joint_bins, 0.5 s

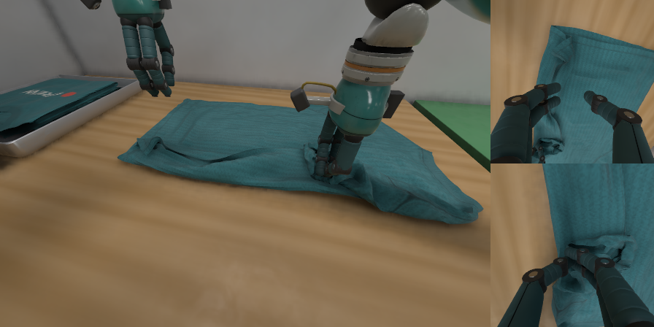R joints 61 47 -60 107 69 -93 77, 411 -143 41, 1 -1 -100, 99 -16 1, 0, tips 0 -3 144, 12 -3 145, -12 5 149. L joints 80 43 -60 80 -98 95 51, 531 150 146, 0 0 -100, 100 0 0, 34, tips 0 26 145, 12 -25 147, -12 -25 146. Torso joints 486. Base. Head 0 42. Camera 192 0 250, 74 0 -67, 0 -100 0

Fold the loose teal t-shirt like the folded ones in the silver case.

132 130 132 131 133 123 129 0 128 127 130 128 128 129 128 128 128 128 128 128 128 128 128 128 69 128 128 128 128 128 128 128 128 128 128 128 128 128 128 128
